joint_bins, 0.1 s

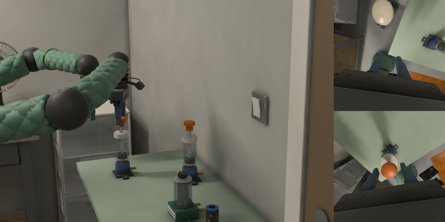R joints 112 47 -98 107 -74 93 -89, 732 -205 217, 0 0 -100, -52 -85 0, 60. L joints 105 33 -91 110 -76 92 -102, 680 20 183, 0 0 -100, 0 -100 0, 38. Torso joints 546. Camera 156 -1962 724, 39 89 -25, 91 -40 -2

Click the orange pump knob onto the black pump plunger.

129 128 129 127 130 130 128 139 128 128 128 128 128 128 128 87 128
